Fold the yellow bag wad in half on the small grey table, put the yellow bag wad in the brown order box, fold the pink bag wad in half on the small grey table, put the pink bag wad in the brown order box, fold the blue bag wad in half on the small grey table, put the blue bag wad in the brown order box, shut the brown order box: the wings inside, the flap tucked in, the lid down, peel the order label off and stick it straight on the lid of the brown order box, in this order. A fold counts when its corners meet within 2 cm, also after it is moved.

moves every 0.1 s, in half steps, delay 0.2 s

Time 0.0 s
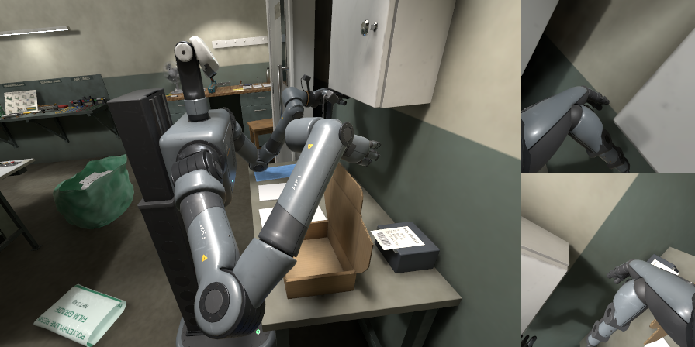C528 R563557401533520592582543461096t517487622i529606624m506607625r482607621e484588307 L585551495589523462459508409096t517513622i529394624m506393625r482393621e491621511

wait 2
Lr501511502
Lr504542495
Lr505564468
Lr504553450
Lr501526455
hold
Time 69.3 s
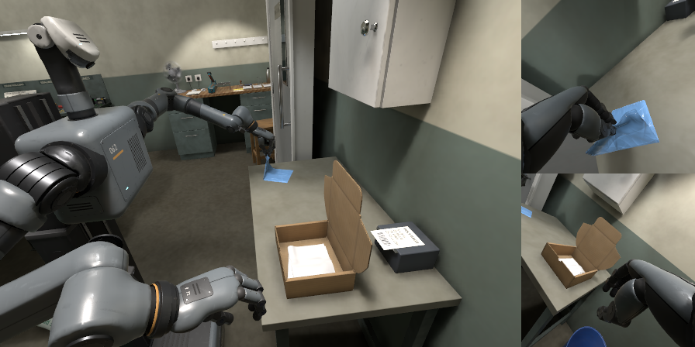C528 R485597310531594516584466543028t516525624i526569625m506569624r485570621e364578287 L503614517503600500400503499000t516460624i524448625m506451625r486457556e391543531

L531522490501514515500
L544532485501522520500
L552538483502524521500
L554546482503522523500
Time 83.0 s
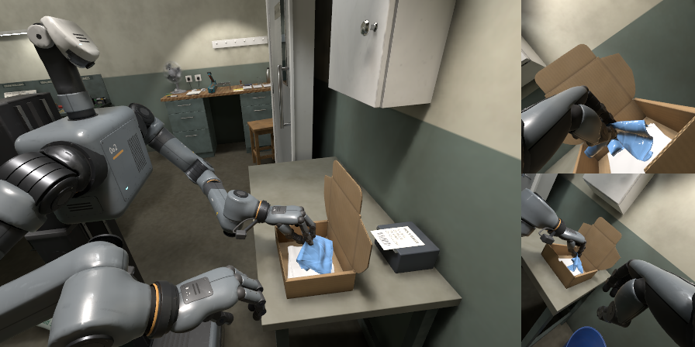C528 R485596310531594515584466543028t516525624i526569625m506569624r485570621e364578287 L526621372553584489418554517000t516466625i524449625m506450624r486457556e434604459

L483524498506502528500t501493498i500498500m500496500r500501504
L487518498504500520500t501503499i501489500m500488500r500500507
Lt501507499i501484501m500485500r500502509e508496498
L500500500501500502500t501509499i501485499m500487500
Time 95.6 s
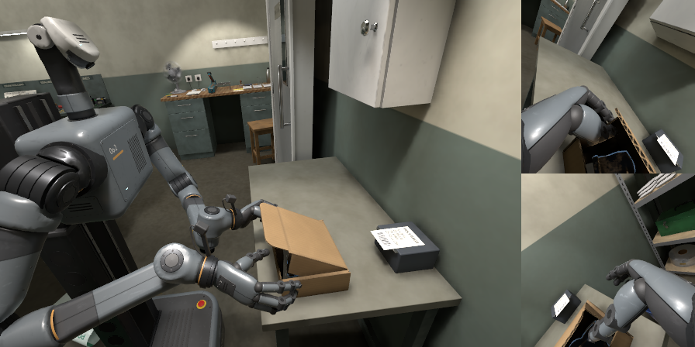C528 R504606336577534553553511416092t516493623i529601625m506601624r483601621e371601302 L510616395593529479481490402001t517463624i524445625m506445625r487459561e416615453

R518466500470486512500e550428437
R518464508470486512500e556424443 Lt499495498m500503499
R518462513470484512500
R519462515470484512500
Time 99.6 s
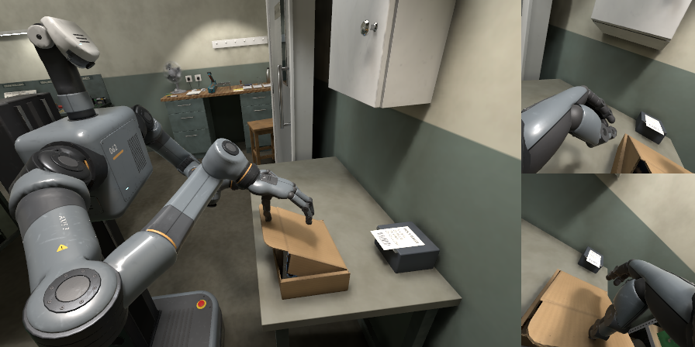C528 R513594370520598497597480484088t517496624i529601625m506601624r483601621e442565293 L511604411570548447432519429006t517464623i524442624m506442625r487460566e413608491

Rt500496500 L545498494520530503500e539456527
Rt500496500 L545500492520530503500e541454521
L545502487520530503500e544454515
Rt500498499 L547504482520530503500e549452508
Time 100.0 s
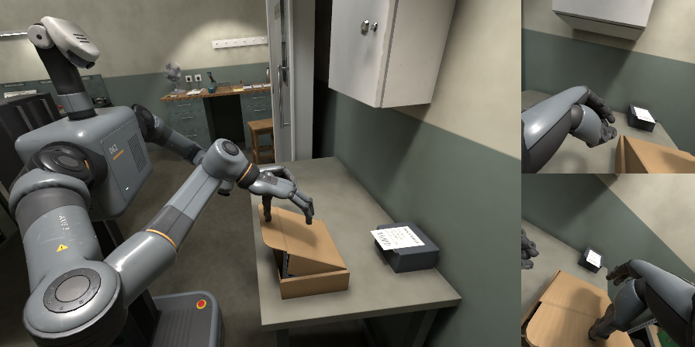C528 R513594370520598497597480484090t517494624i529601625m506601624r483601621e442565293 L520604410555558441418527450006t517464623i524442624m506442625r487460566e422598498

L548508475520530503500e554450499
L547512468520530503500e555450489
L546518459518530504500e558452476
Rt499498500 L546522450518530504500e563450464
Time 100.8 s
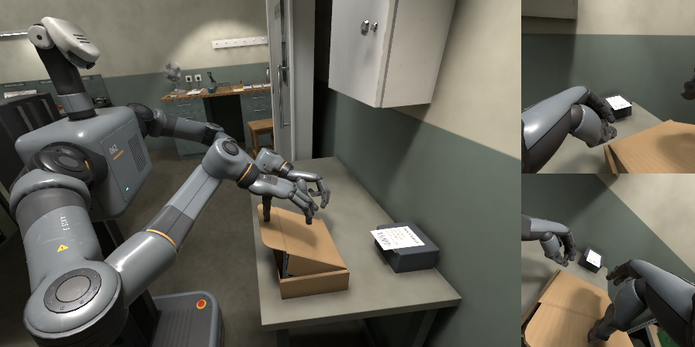C528 R513594370520598497597480484093t517491623i529601625m506601624r483601621e442565293 L540610396524578442405530501006t517464623i524442624m506442625r487460566e446576492

L540524447519526501500e550420415
L533522455517522502500e542422405
L528526460515518503500e529420389
Rt500501500 L524536469512514501500
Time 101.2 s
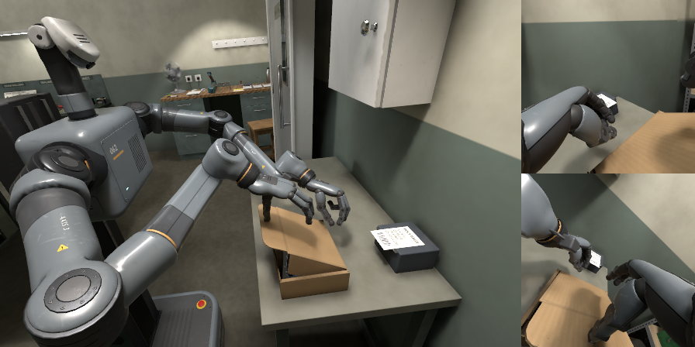C528 R513594370520598497597480484092t517492623i529601625m506601624r483601621e442565293 L550616385511586450407527526006t517464623i524442624m506442625r487460566e459561476

Rt500502501 L523546479509510500500
Rt500504501 L507546487504506500500
Rt501505501 L492534493
Rt500503501 L477532503503500501500
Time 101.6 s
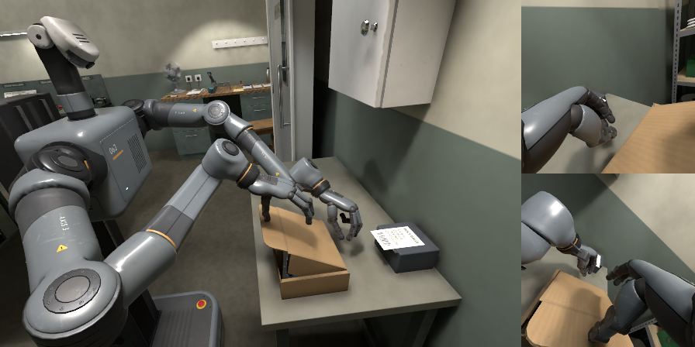C528 R513594370520598497597480484092t517493623i529601625m506601624r483601621e442565293 L555624378504590457411523539006t517464623i524442624m506442625r487460566e462549450

Rt500500501 L471512502
Rt500497500 L479500500
Rt500496500
hold
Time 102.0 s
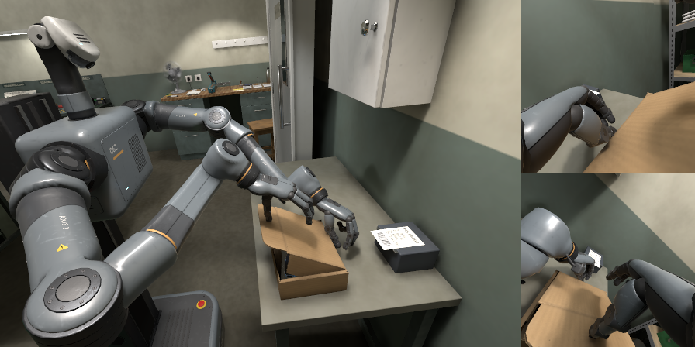C528 R513594370520598497597480484088t517496624i529601625m506601624r483601621e442565293 L551629377504591458411522540005t517464623i524442624m506442625r487460566e462555455

hold
hold
Rt499499500
hold
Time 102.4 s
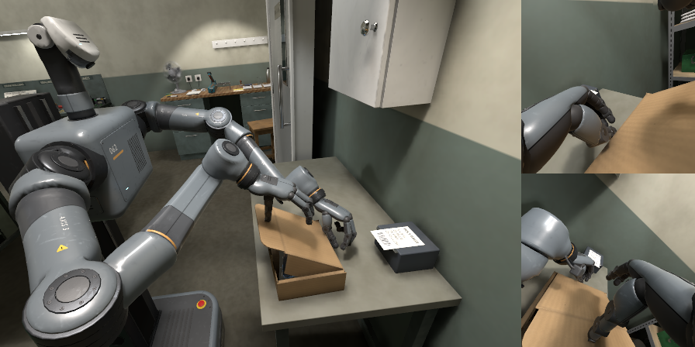C528 R513594370520598497597480484092t517493624i529601625m506601624r483601621e442565293 L551629377504591458411522540006t517464623i524442624m506442625r487460566e462556457

R490512498501500502500
R478530498502498504500 L499500498
R471546497502498508500
R471558497502498512500t500499500
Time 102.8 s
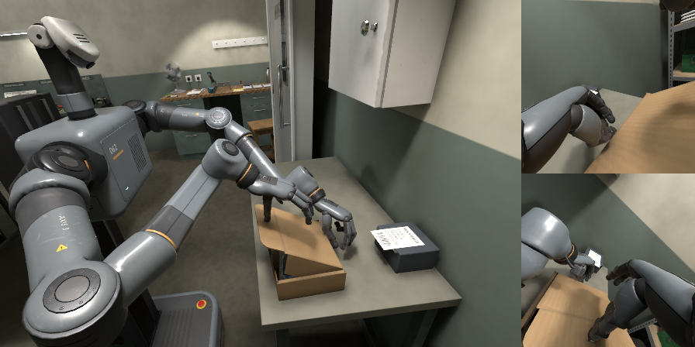C528 R512595370520598497597480484092t517493624i529601625m506601624r483601621e441565292 L550629377504591458411522540006t517464623i524442624m506442625r487460566e462556457

R476564497501498515500
R482568496502500517500r500499500
R486566499501500515500e493514499
R486564499502500512500
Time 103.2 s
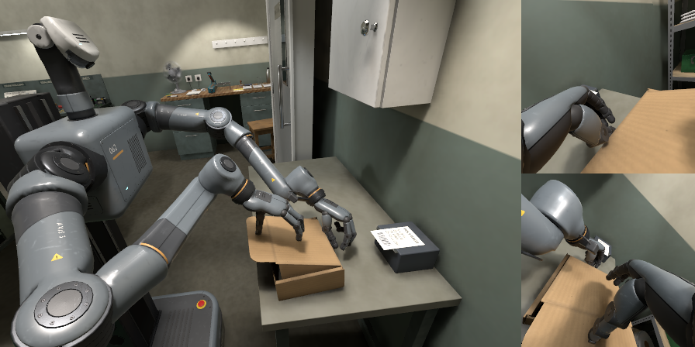C528 R506607369511599499598489485093t517492623i529601625m506601624r483601621e437569291 L550629377504591458411522541006t517464623i524442624m506442625r487460566e462556457

R488552499503500510500
R493538499501500506500t500501500m500499500
R500522500
R500510500
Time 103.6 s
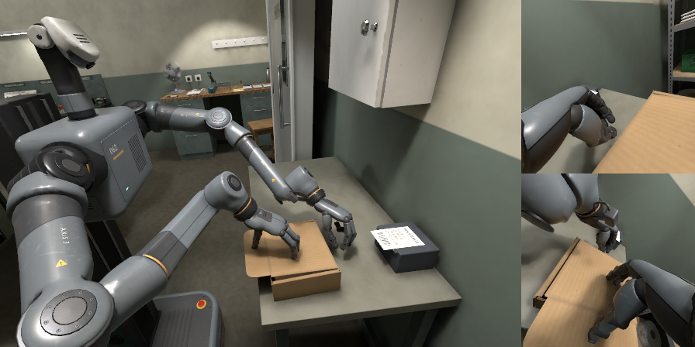C528 R503620369501600500599499485092t517492624i529601625m506601624r483600621e436572291 L550629377504591458411522540006t517464623i524442624m506442625r487460566e462556457

hold
Rm500499501
hold
Rm500499502
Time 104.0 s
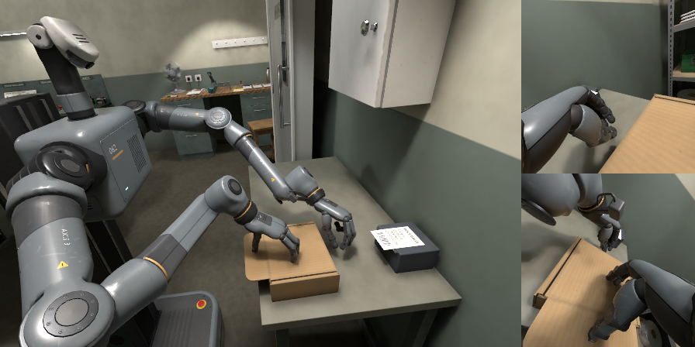C528 R503622369501600500599499485091t517493623i529601625m506601624r483600621e435573291 L550629377504591458411522540006t517464623i524442624m506442625r487460566e462556457

R499510498501500502500t500498500i500501500m500501502r500502500
R497510499499500494500
R496514500499500485500t500497499i500502500m500503501r500502500
R496516500498500479500
R495518498496500475500t501496499i500501500m500504500r500502500
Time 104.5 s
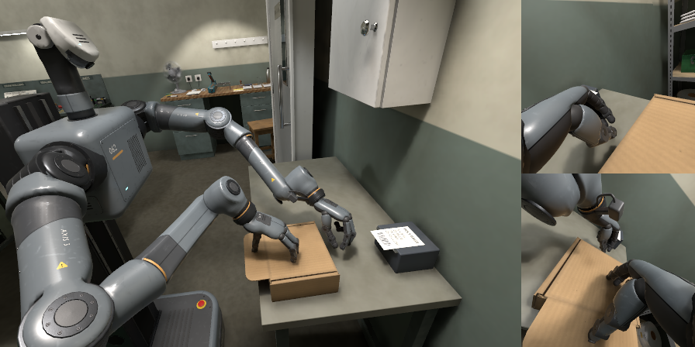C528 R503622369505600499599495485092t517492623i529602625m506601625r482602621e435574291 L550629377504591458411522540006t517464623i524442624m506442625r487460566e462556457

R496522500496500471500i500501500m500503500
R497528499496500471500t501498499i500503499m500504499r500502500e483522502
R497530499496500471500m500503499r500502500e486522503
R500528500495500469500t502500500i500503499m500503500r500503500e487524505
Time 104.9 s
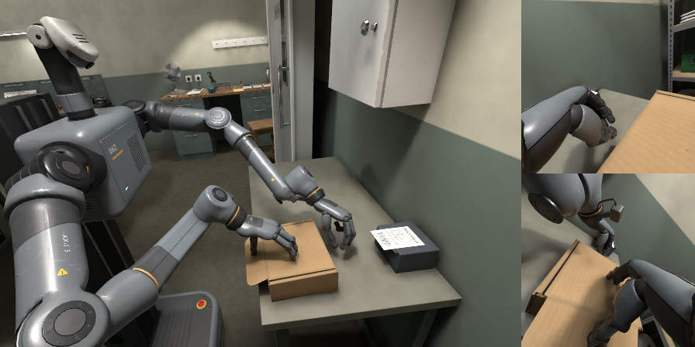C528 R503623369524597497596476485096t516488622i529603625m506604625r482604621e431577291 L550629377504591458411522540006t517464623i524442624m506442625r487460566e462556457

R500526500495500469500m500503500
R503526501495500469500t503504501i500502499m500501500
R505518502496500471500i500501500m500498500
R505510502498500476500t502506502 L500500500
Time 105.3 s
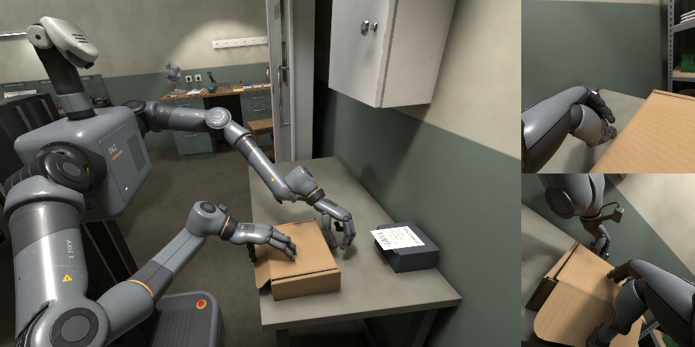C528 R502628369543590493589457487096t516484620i529606624m506609625r482607621e429582291 L550629377504591458411522540006t517464623i524442624m506442625r487460566e462556457

R513492502t502507502
R520476503t502510503i500499500m500497500r500499500
R524468503500500500500t502512504m500498500 Lt501503501
R523466501500500504500t502511503i500497501m500496500r500497500
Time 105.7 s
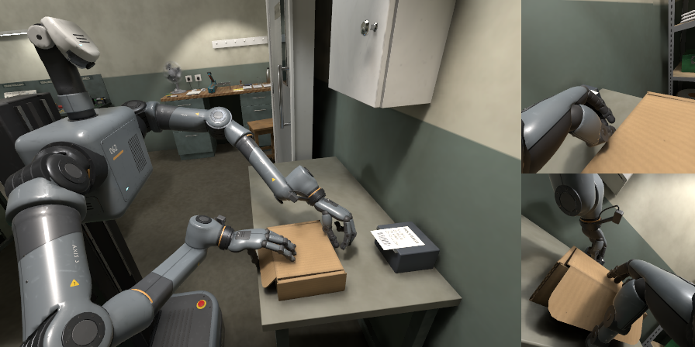C528 R503630370556583492582444488096t517485620i529606623m506608625r482607621e427585293 L551629377504591458411522540003t516462623i524442624m506442625r487460566e462555457

R523464501501502506500t501509502i500498501m500498500 Lt502505502
R523464501502502508500t500509502i500496501m500495500r500496500e521480500
R522466504503500510500t500506501m500495500r500497500 Lt502505501
R524468503502500508500i500496500m500497500r500497500
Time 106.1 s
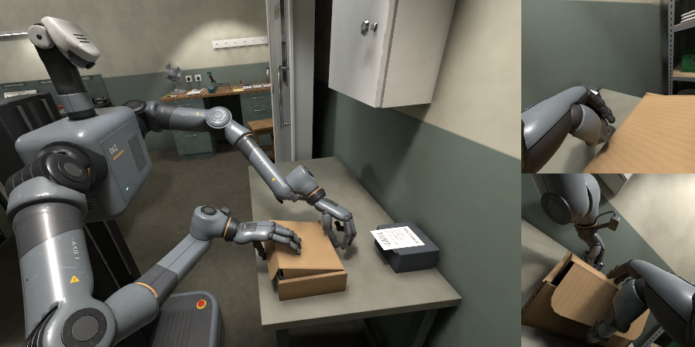C528 R508623370553585492584447488096t518492623i529604624m506604624r482604621e430583293 L551629378504591458411522541004t516462623i524442624m506442625r487460566e462555457

R527474504501500506500t500504501i500499500r501494500
R530480505500500504500t500512502i500496501m500499500
R527488504502502508500t501521503i500493502m500497500 Lt502505501
R522496502503502514500t503527504i499490502m500495500 Lt502507502
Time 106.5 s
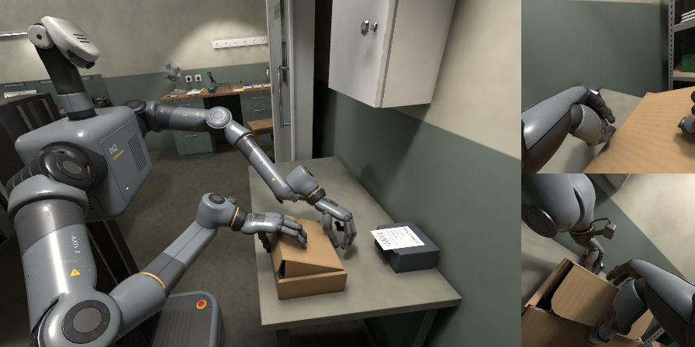C528 R512618371546588493587453487094t516490622i528600625m506600624r483600621e433579293 L551629378504591458411522540004t517462623i524442624m506442625r487460566e462555457

R518498500504500516500t504527504m500496501r500497500 Lt503509502
R515502499504500516500t505523504i500497501m500499501 Lt503511503
R512506498503502519500t505517503i500500501m500501500 Lt504513503
R512510498504502520500t505512503i500503500m500502500r500498501 Lt504514503
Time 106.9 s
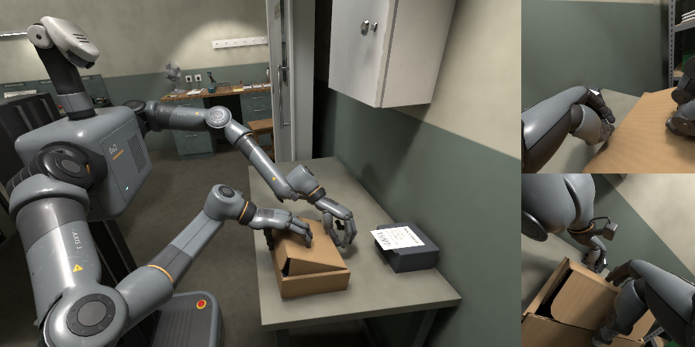C528 R515617371537593495592463487090t512490622i528595626m506598624r483597621e436578294 L551629378504591458411522540000t516458622i524442624m506442625r487460566e462555457

R512514498505502522500i500501500r500499501 Lt504515503
R509510500504502520500t502507501i500498499m500500501r500498501
R503514496503502523500i500498500m500499500r500498501
R500518496505502527500t501504501i500499500r500498501e512486501
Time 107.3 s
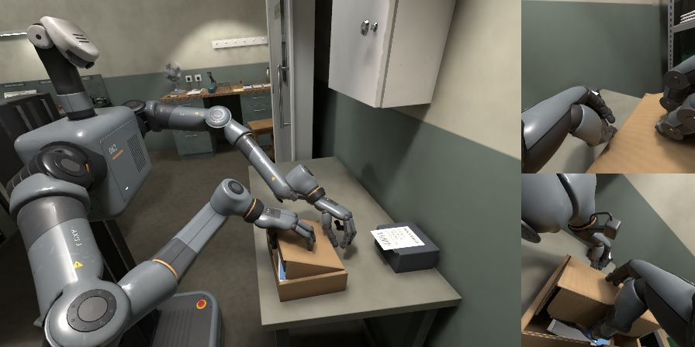C528 R516618371525597497596475486086t514496623i528597626m506600624r483597621e438577295 L551628378504591458411522541006t518464624i524442624m506442625r487460566e462555457

R496520493503502528500t500501501m500499500r500499500
R490526494503502528500t500501500i500501500m500499500r500499500
R489526501504502525500t501503501i500501500m500499501r500501500 Lt500509502
R490524510503502519500t501503501i500501500m500499501 Lt499508501
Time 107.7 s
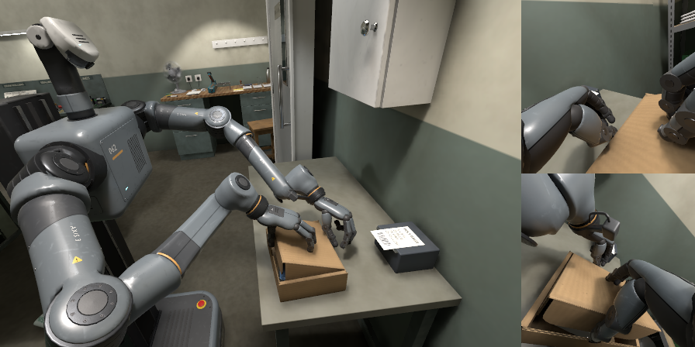C528 R515618371513599498598486486092t514492622i528598626m506603624r483599621e440574295 L550628378504591458411523540006t518464624i524442624m506442625r487460566e462555457

R494516519t501501501i500501500m500500501r500503500
R494514526502500508500i500501500 Lt499504500
R494514526 Lt500502500
R494512523t501502501m500498501r500501500 Lt500501500
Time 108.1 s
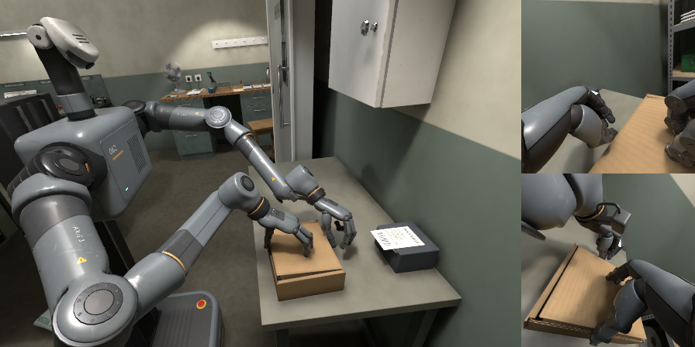C528 R512621372505600499599495485096t513491622i528600625m506605624r483600621e441576296 L550629377504591459411522541011t517469625i524442624m506442625r487460566e462555457

R496510514m500497501 Lt500499500
Rm500496501 Lt500498500
Rm500495501 Lt500497500
R499508503m500494502 Lt500497500
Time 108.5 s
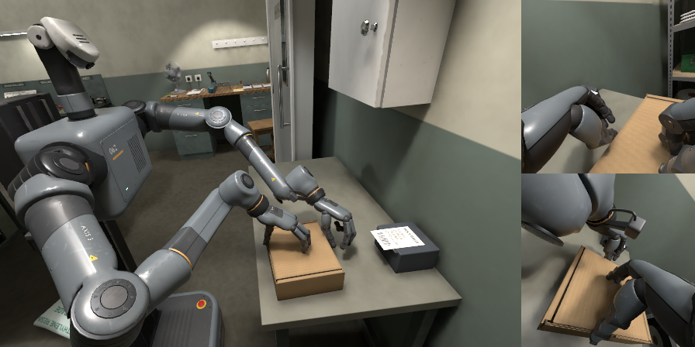C528 R511623376504600499599496485096t514492623i529601625m506607624r483601621e443578299 L550629377504591458411522541011t517470624i524442624m506442625r487460566e462555457

R497502504t503503501i500498500m500493502r500496500 L503496501t500502500i500496501m500496500
R496480502t503509500i499492500m500489501r501490500 L508476502t500507500i501490501m500490500
R496458497500494504500t502512500i499489499m500487500r501487500 L512454505500498500500t500510499i501488500m500488500
R501448488500482504500t501510499i499490499m500489499r501487500 L514436513504490500500e503456519
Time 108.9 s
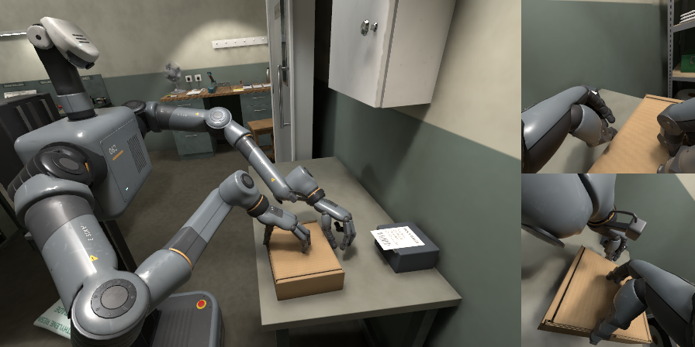C528 R511622377503600499599497485095t514493623i529601625m506607624r483601621e443578299 L550629377504591458411522541009t517467624i525441624m506442625r487460566e462555457

R504454482500470504500t500510500i499490500m500488500r501487500 L510434522511480499500m500496500e499462537
R508468480499466503500t500512500i499488500m500488500r501488500 L504446529514474497500i500499500e501478540
R508482480499466503500t500514500i499487500m500488500r501488500 L501466531514470497500e497484533
R508490480500466504500t500511500i499489500m500488500r501488500 L499480532515470499500e500488521
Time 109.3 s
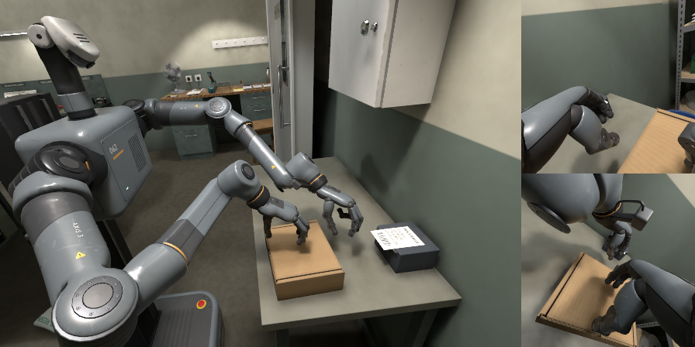C528 R511613375500600499600500498068t517506623i527588625m506591624r484585621e442571295 L553617380507592462408521534030t517476623i526430624m506430625r487460566e463547461

R509494479500464504500t500509500i499488500m500488500r501488500 L498486530515470499500e499486512
R510494481500464504500t500509500i499489500m500488500r500495500 L496488531515470499500
R508494482499466503500t500509500i499494500m500489500r500496500 L496490531515470499500
R507494483499466503500t500503500i500496500m500495500r500498500 L496488531515470499500
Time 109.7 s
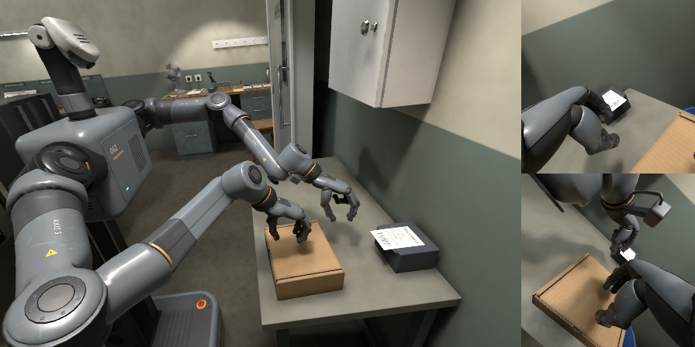C528 R513610370498600498597503525039t517519624i526573625m506576624r485570621e438564290 L553611388516596476403520514030t517476623i526430624m506430625r487460566e462544466

R507496483499466503500t500504500m500496500 L495490530515470499500
R508494482499466503500t500505499i500495499m500499500 L495490530517470498500
R508494482500464504500t501515496i499491498m500496499 L497490529517470498500
R508496482498464505500t500503500i500498500m500499500 L498494526513474500500e501488477
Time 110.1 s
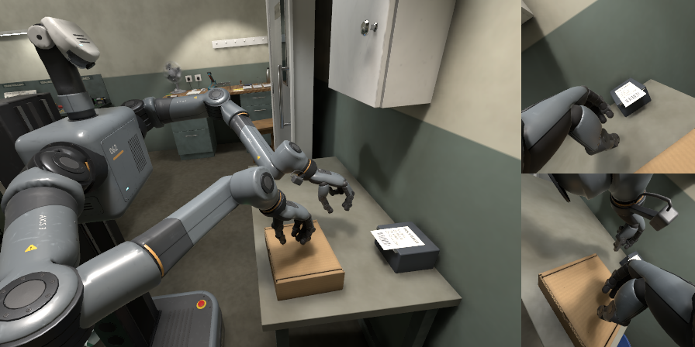C528 R514609366496600497587505549024t517526624i525566625m506566624r486566621e436559287 L553609395522597491402521494030t517476623i526430624m506430625r487460566e462540465

R507496483497466504500t500497501i500503501 L500494521509482500500
R507494483499466503500m500501501 L498496510506490499500
R508494485499464503500
R508494485499464503500i500501500m500501500
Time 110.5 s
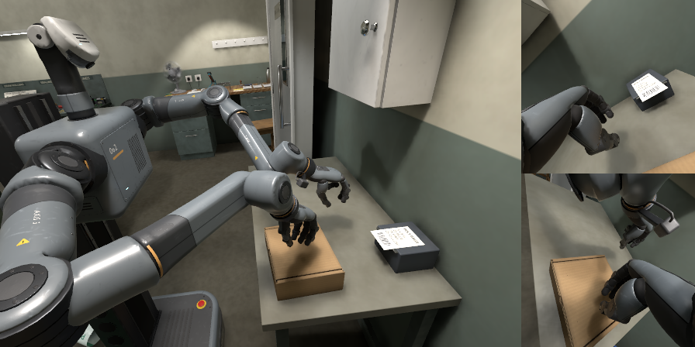C528 R516608362494600494570508571014t517533623i525562624m506564624r486565621e436556287 L552607401524597505406524478030t517476623i526430624m506430625r487460566e462538462

R507496483497464504500
R508494482497464504500
R508494482499466503500
R507494483499466503500e518500513
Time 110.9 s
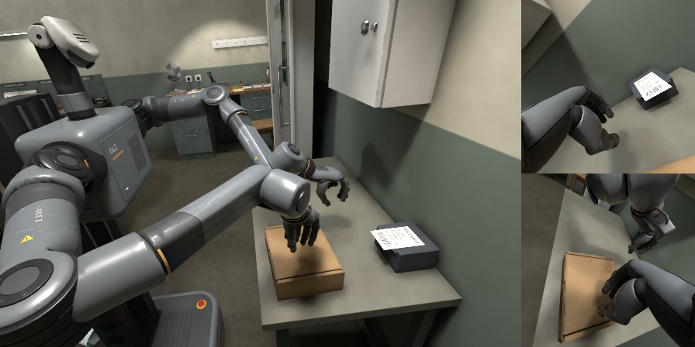C528 R518607358493599492548510587020t517529624i525565625m506565625r486565621e439555288 L552607402524597506406525476030t517476623i526430624m506430625r487460566e463538461

R507494483499464503500e522496516
R508494485498464505500
R507494483498464505500
R508494482499466503500
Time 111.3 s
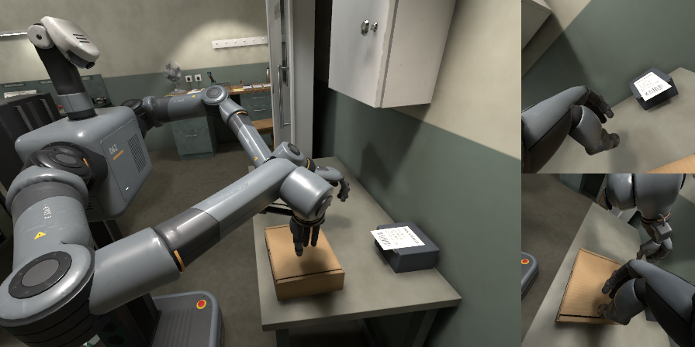C528 R519606354494599490523512597020t517529624i525565625m506565624r486565621e443555291 L552607402524597506406525476030t517476623i526430624m506430625r487460566e463538461

R508494480499466503500
R508492480497464504500
R508494482497466504500
R509496484499472503500
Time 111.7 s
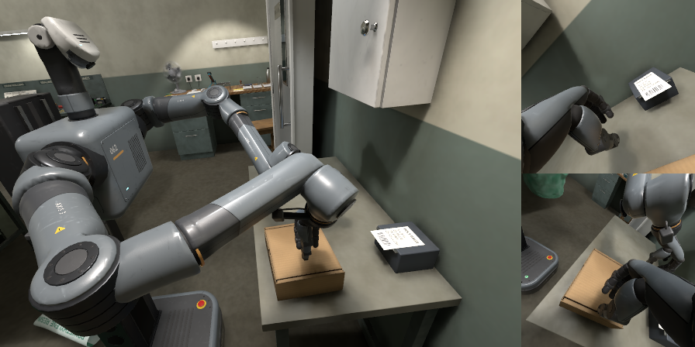C528 R521605350494599487496513599020t517529624i525565625m506565624r486565621e448556296 L552607402524597506406525476030t517476623i526430624m506430625r487460566e462538461

R506496486499478503500
hold
hold
hold
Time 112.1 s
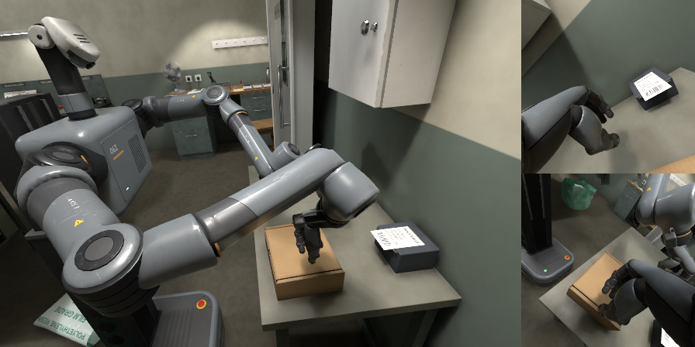C528 R523603347495599485473513596020t517529624i525565625m506565624r486565621e453556301 L552607402524597506406525476030t517476623i526430624m506430625r487460566e462538461

hold
B502500498
B510500488
B524499471
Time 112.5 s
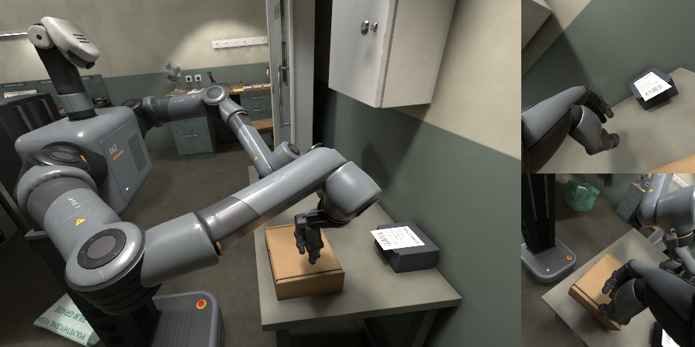C528 R523603346495599485473513595020t517529624i525565625m506565624r486565621e453556301 L552607402524597506406525476030t517476623i526430624m506430625r487460566e462538461

R505504497 L505504497 B537499456
L510508493 B541498451
R506506494 B536499458
B523499473
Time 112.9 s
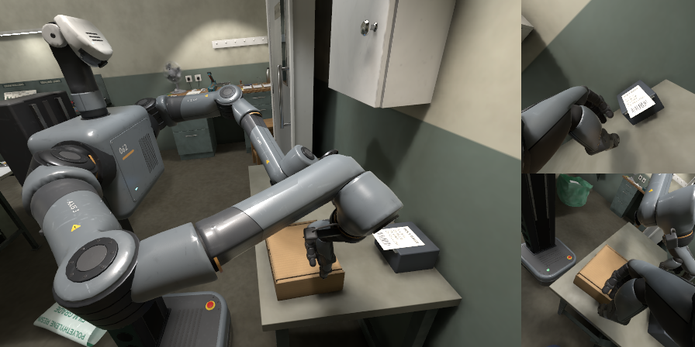C528 R528603333494599485482513597020t517529624i525565625m506565624r486565621e455556296 L563606386525597504404525485030t517476623i526430624m506430625r487460566e476538454

L489490506
R485490510 L483488511
hold
hold
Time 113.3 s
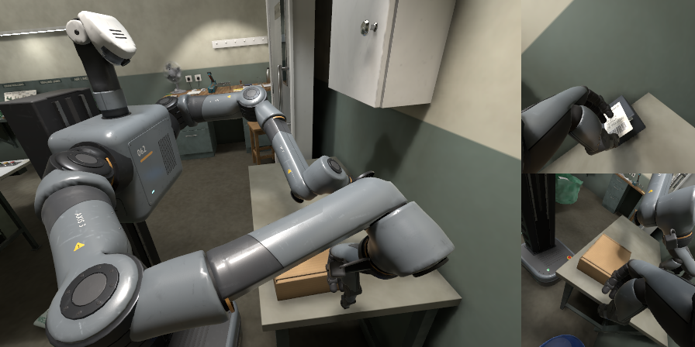C528 R534604322492599486489513599020t517529624i525565625m506565624r486565621e455556288 L572608371523597503403524492030t517476623i526430624m506430625r487460566e491538445

hold
hold
R509506500
hold
